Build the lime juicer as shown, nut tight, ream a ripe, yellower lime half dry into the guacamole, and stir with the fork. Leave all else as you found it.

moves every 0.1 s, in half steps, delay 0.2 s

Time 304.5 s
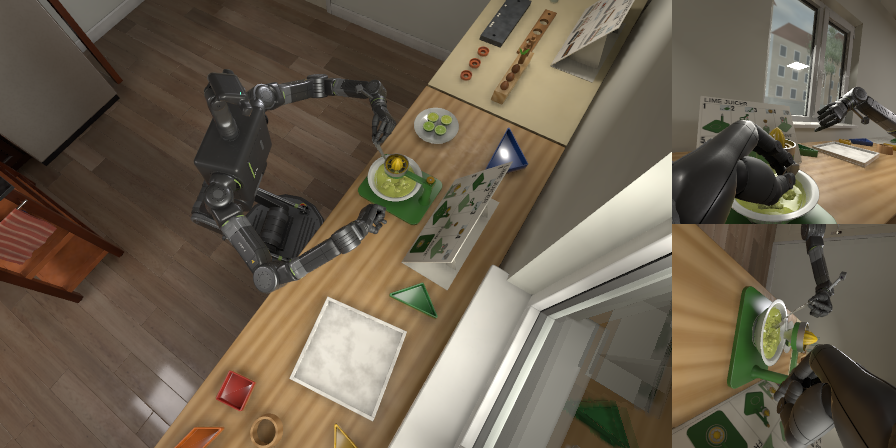C566 R523798384576565506489504599000t521544580i517548624m506543575r490540567l478539560e427799339 L521803472468547417439557555000t515461624i524449626m506448625r490457556l478458551e460822562

hold
hold
hold
hold
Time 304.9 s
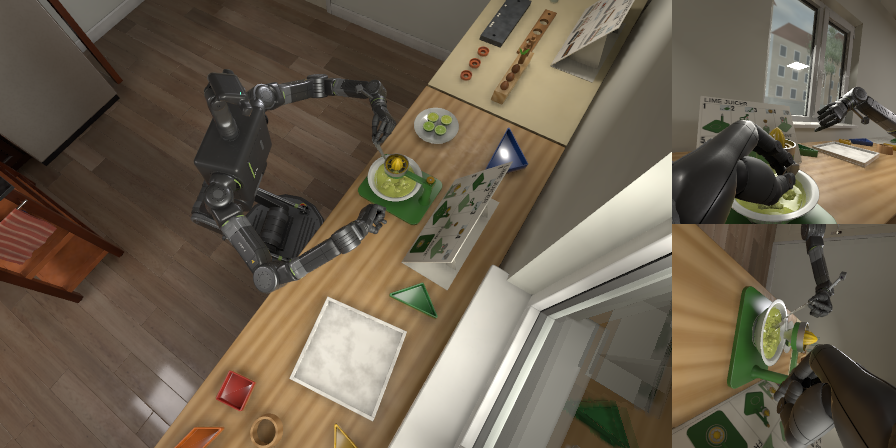C566 R523798384576565506489504599000t521544580i517548624m506543575r490540567l478539560e427799339 L521803472468547417439557555000t515461624i524449626m506448625r490457556l478458551e460822562

hold
hold
hold
hold
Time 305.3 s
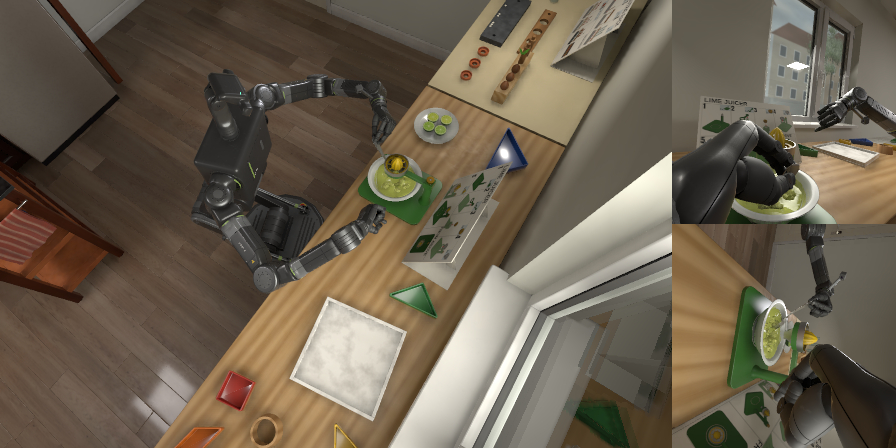C566 R523798384576565506489504599000t521544580i517548624m506543575r490540567l478539560e427799339 L521803472468547417439557555000t515461624i524449626m506448625r490457556l478458551e460822562

hold
hold
hold
hold
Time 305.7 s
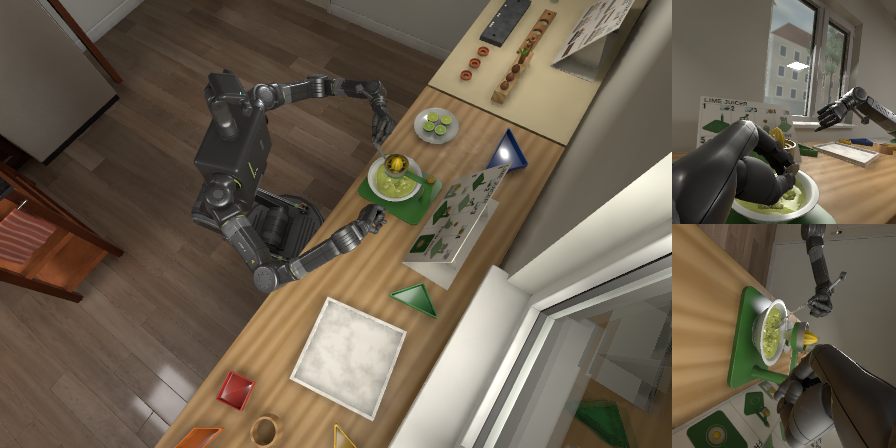C566 R523798384576565506489504599000t521544580i517548624m506543575r490540567l478539560e427799339 L521803472468547417439557555000t515461624i524449626m506448625r490457556l478458551e460822562

hold
hold
hold
hold
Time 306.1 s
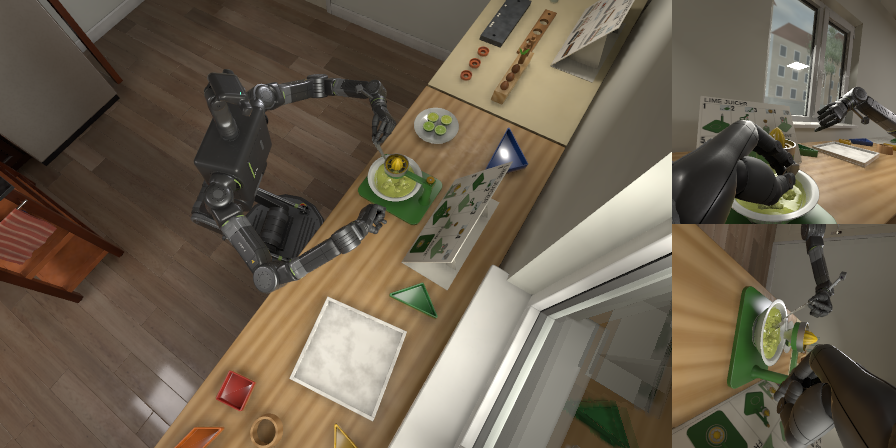C566 R523798384576565506489504599000t521544580i517548624m506543575r490540567l478539560e427799339 L521803472468547417439557555000t515461624i524449626m506448625r490457556l478458551e460822562

hold
hold
hold
hold
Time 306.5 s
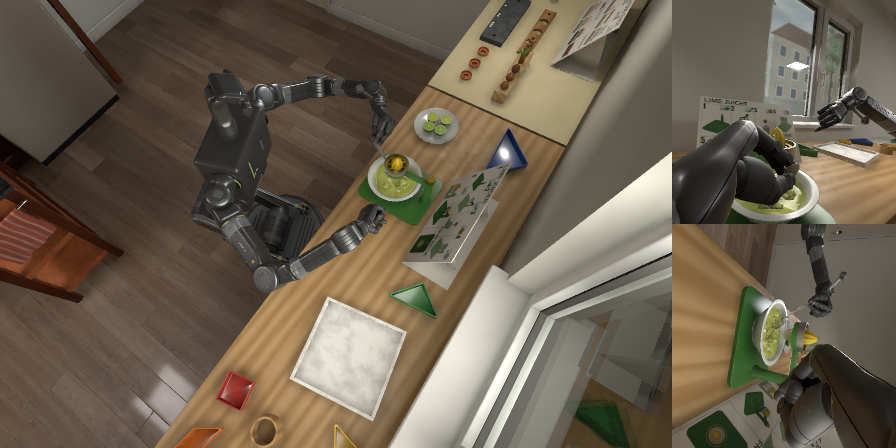C566 R523798384576565506489504599000t521544580i517548624m506543575r490540567l478539560e427799339 L521803472468547417439557555000t515461624i524449626m506448625r490457556l478458551e460822562

hold
hold
hold
hold
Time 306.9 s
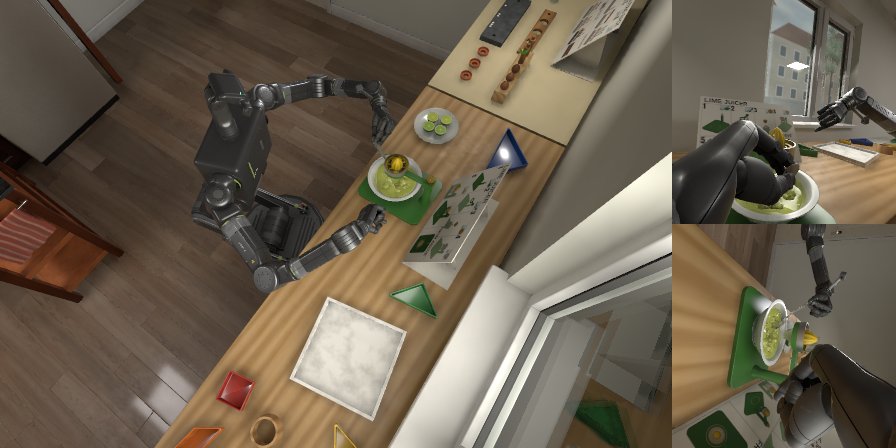C566 R523798384576565506489504599000t521544580i517548624m506543575r490540567l478539560e427799339 L521803472468547417439557555000t515461624i524449626m506448625r490457556l478458551e460822562

hold
hold
hold
hold
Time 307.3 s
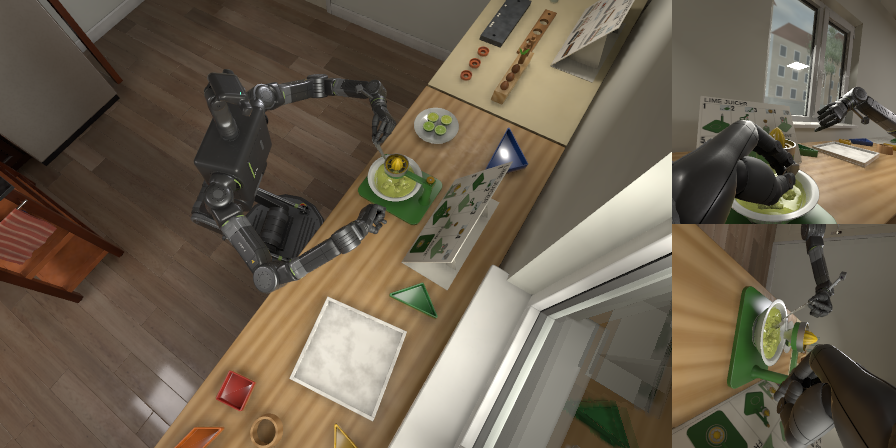C566 R523798384576565506489504599000t521544580i517548624m506543575r490540567l478539560e427799339 L521803472468547417439557555000t515461624i524449626m506448625r490457556l478458551e460822562

hold
hold
hold
hold
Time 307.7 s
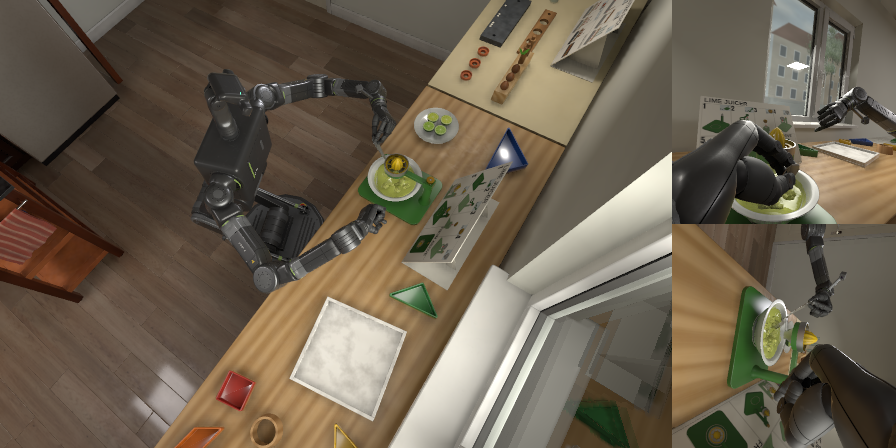C566 R523798384576565506489504599000t521544580i517548624m506543575r490540567l478539560e427799339 L521803472468547417439557555000t515461624i524449626m506448625r490457556l478458551e460822562

hold
hold
hold
hold
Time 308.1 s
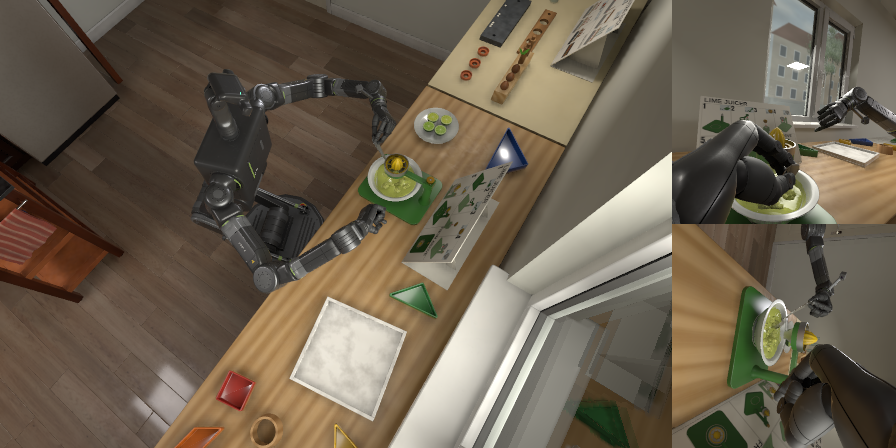C566 R523798384576565506489504599000t521544580i517548624m506543575r490540567l478539560e427799339 L521803472468547417439557555000t515461624i524449626m506448625r490457556l478458551e460822562

hold
hold
hold
hold
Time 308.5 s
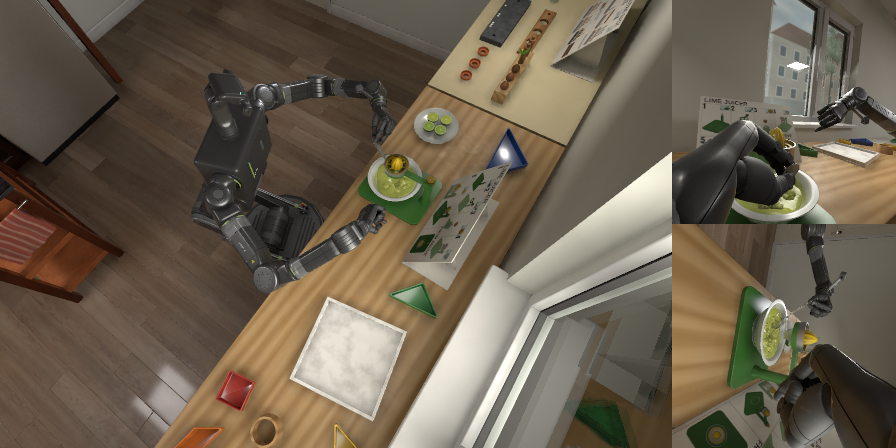C566 R523798384576565506489504599000t521544580i517548624m506543575r490540567l478539560e427799339 L521803472468547417439557555000t515461624i524449626m506448625r490457556l478458551e460822562

hold
hold
hold
hold
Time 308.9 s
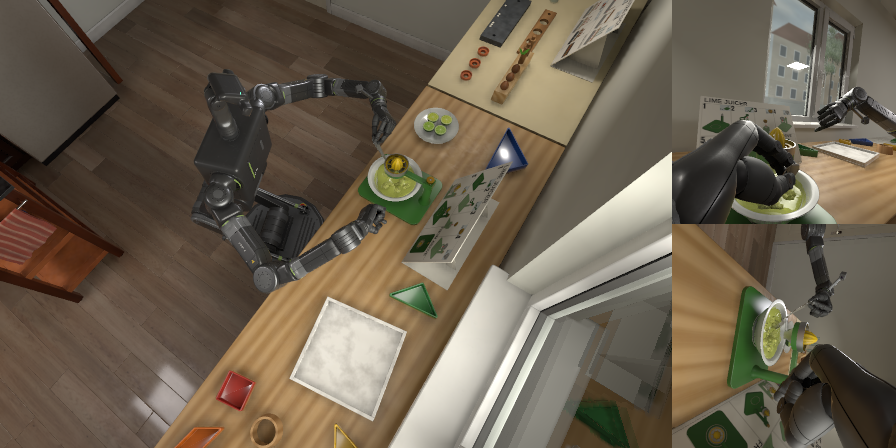C566 R523798384576565506489504599000t521544580i517548624m506543575r490540567l478539560e427799339 L521803472468547417439557555000t515461624i524449626m506448625r490457556l478458551e460822562

hold
hold
hold
hold
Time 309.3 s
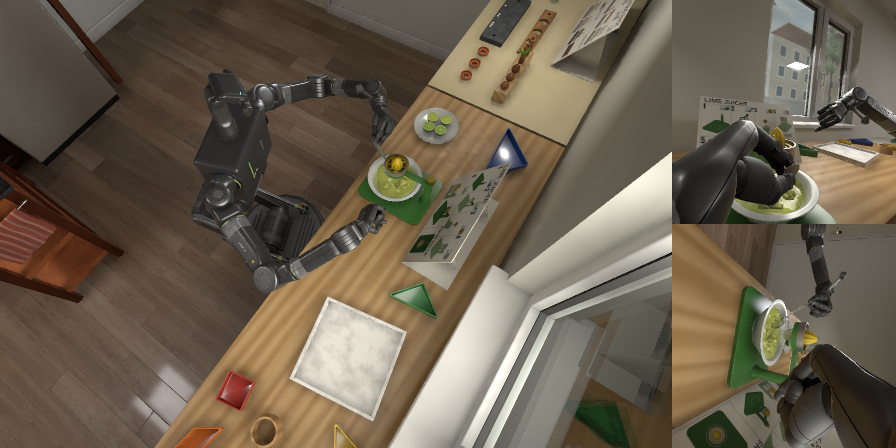C566 R523798384576565506489504599000t521544580i517548624m506543575r490540567l478539560e427799339 L521803472468547417439557555000t515461624i524449626m506448625r490457556l478458551e460822562

hold
hold
hold
hold
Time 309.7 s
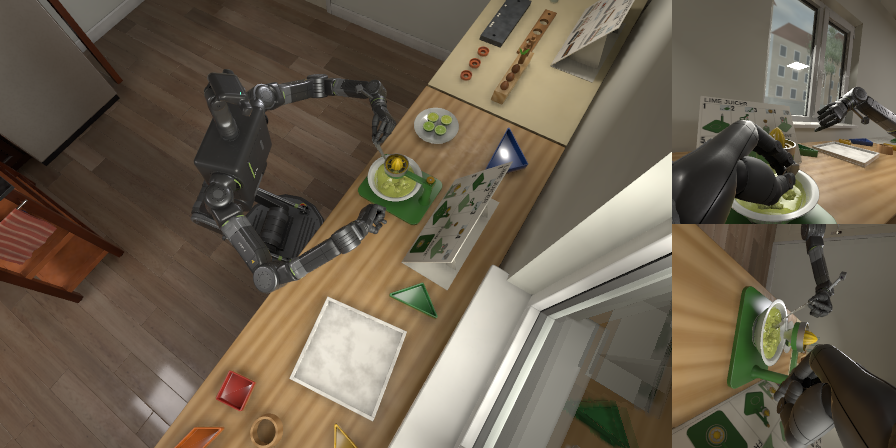C566 R523798384576565506489504599000t521544580i517548624m506543575r490540567l478539560e427799339 L521803472468547417439557555000t515461624i524449626m506448625r490457556l478458551e460822562

hold
Lt502483493
hold
hold
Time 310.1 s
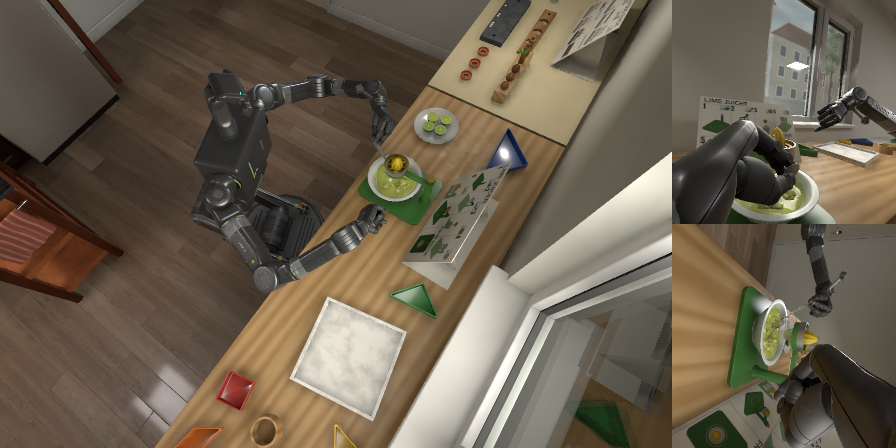C566 R523798384576565506489504599000t521544580i517548624m506543575r490540567l478539560e427799339 L521803472468547417439557555000t515461624i524449626m506448625r490457556l478458551e460822562

hold
hold
hold
hold
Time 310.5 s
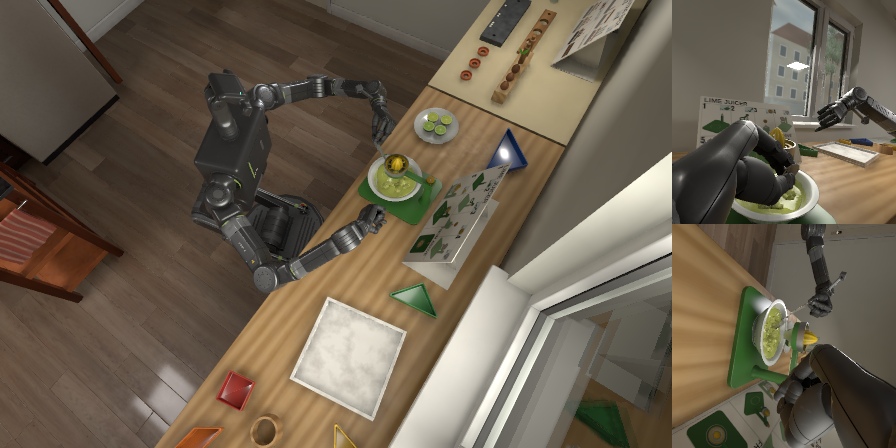C566 R523798384576565506489504599000t521544580i517548624m506543575r490540567l478539560e427799339 L521803472468547417439557555000t515461624i524449626m506448625r490457556l478458551e460822562

hold
hold
hold
hold
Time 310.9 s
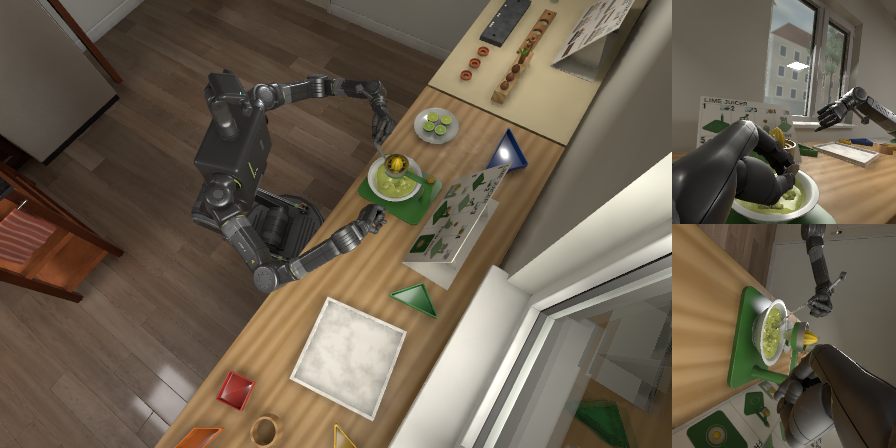C566 R523798384576565506489504599000t521544580i517548624m506543575r490540567l478539560e427799339 L521803472468547417439557555000t515461624i524449626m506448625r490457556l478458551e460822562

hold
hold
hold
hold
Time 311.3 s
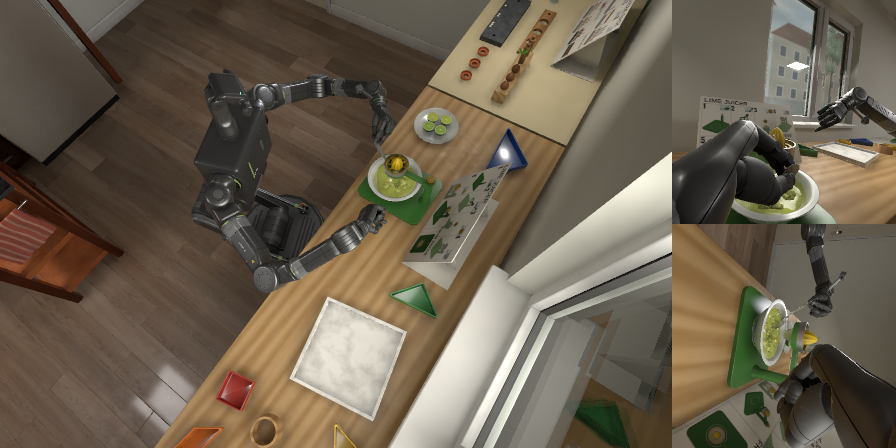C566 R523798384576565506489504599000t521544580i517548624m506543575r490540567l478539560e427799339 L521803472468547417439557555000t515461624i524449626m506448625r490457556l478458551e460822562

hold
hold
hold
hold
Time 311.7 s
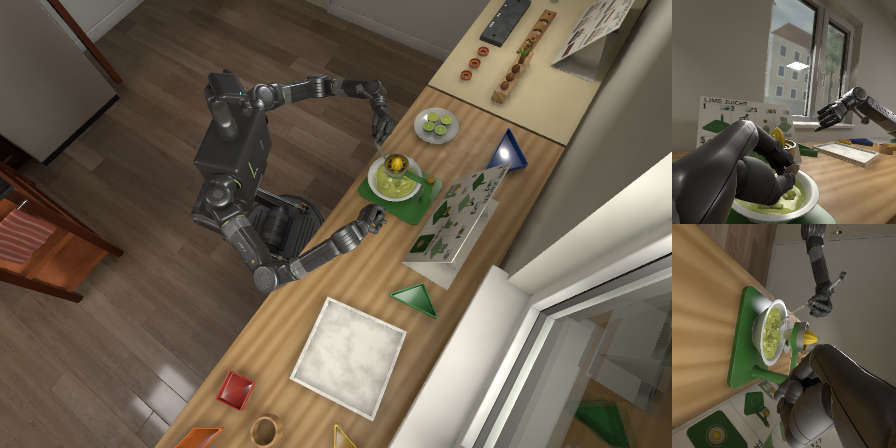C566 R523798384576565506489504599000t521544580i517548624m506543575r490540567l478539560e427799339 L521803472468547417439557555000t515461624i524449626m506448625r490457556l478458551e460822562

hold
L488486497508500508500
L478476490515500513500
L468474481515500513500
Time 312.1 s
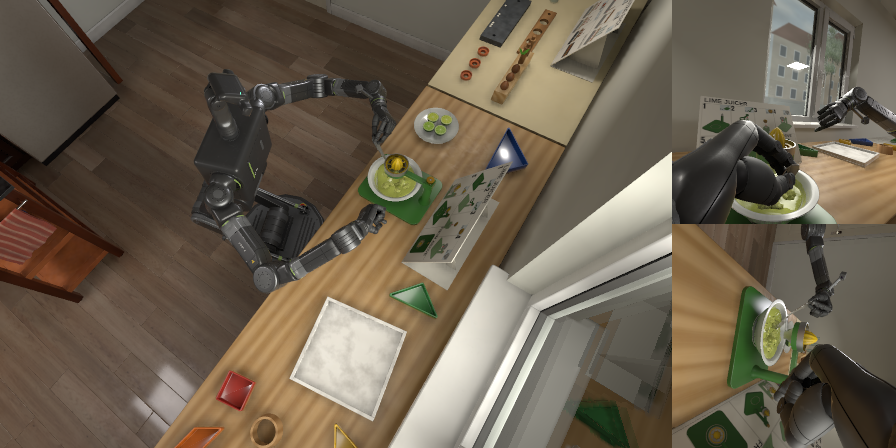C566 R523798384576565506489504599000t521544580i517548624m506543575r490540567l478539560e427799339 L521803472468547417439556556000t515461624i524449626m506448625r490457556l478458551e460822562

L465486474508500509500
L465498470500500500500
L470508467492500492500
L479518472485500487500
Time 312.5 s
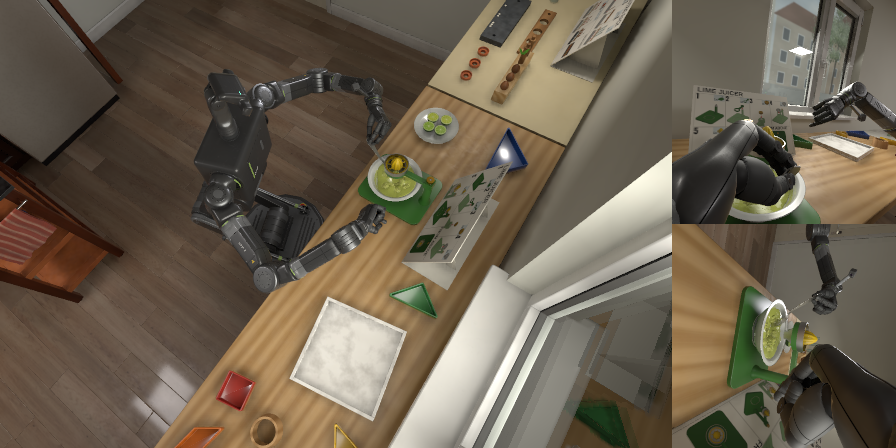C566 R523798384576565506489504599000t521544580i517548624m506543575r490540567l478539560e427799339 L515800469464550421435547560000t514461624i524450625m506448625r490457556l478458551e461817565

L491526480482500484500
L505530491480500480500
L518530501481500482500
L527524512485500485500
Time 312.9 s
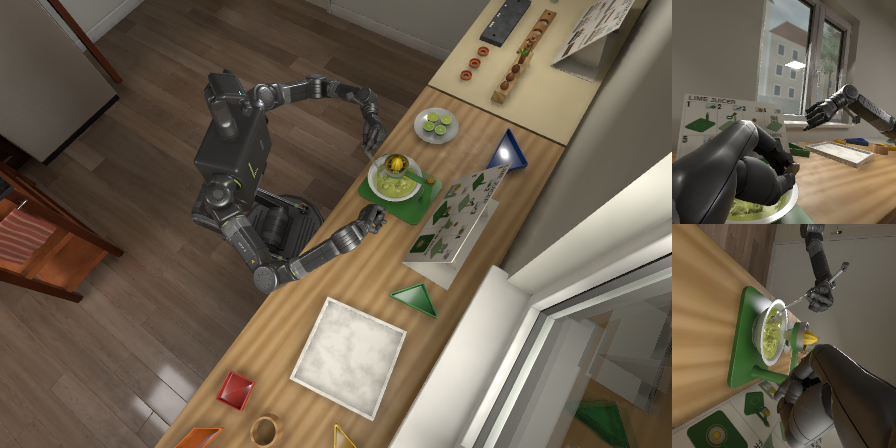C566 R523798384576565506489504599000t521544580i517548624m506543575r490540567l478539560e427799339 L512804463469546417440558555000t514461624i524449626m506448625r490457556l478458551e458823563

L533516520490500491500
L533498529497500499500
L526486534507500506500
L516468532514500511500e518452527
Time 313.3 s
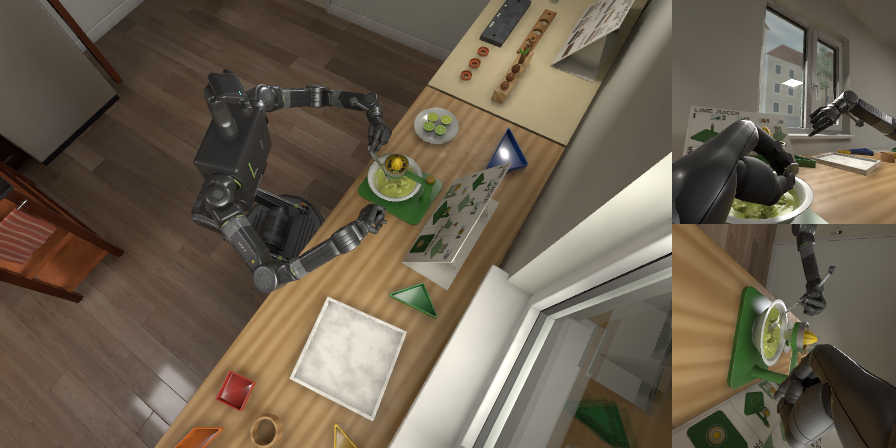C566 R523798384576565506489504599000t521544580i517548624m506543575r490540567l478539560e427799339 L518809466473540413445568548000t514461624i524449625m506448625r490457556l478458551e457832557

L504456524518500516500e520440535
L490446513521500519500
L480446500521500517500
L470450487515500515500
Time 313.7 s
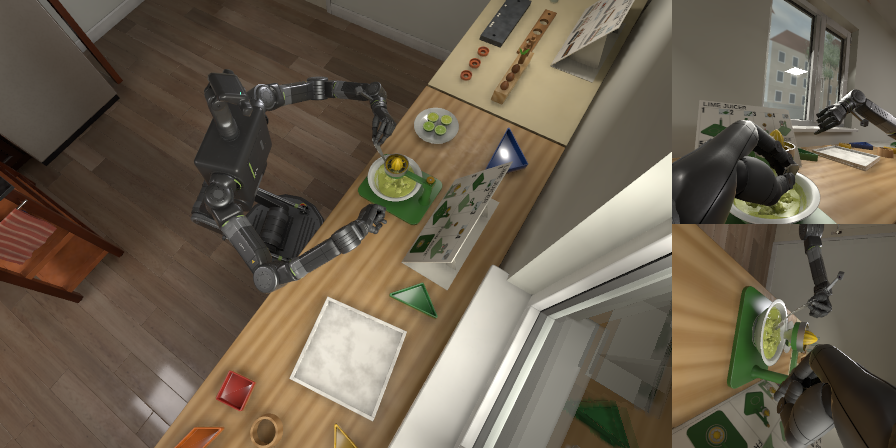C566 R523798384576565506489504599000t521544580i517548624m506543575r490540567l478539560e427799339 L521803472468546417440558555000t514461624i524449626m506448625r490457556l478458551e460824561

L466460478511500510500
L471460489
R495498498 L478456505
R479498487 L476450519
